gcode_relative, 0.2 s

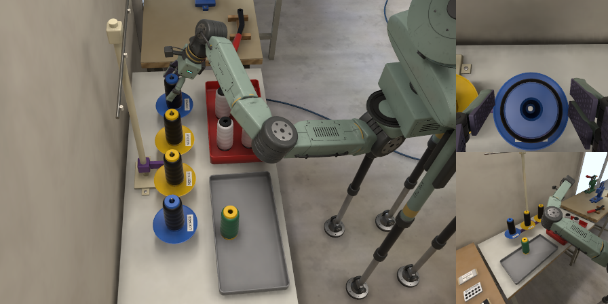R 800 -293 171, 51 -6 -86, -12 -99 0, 80. Camera 831 742 1249, -12 -57 -81, -98 18 2

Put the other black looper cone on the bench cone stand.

G91 G1 X-8.7 Y1.1 Z21.0
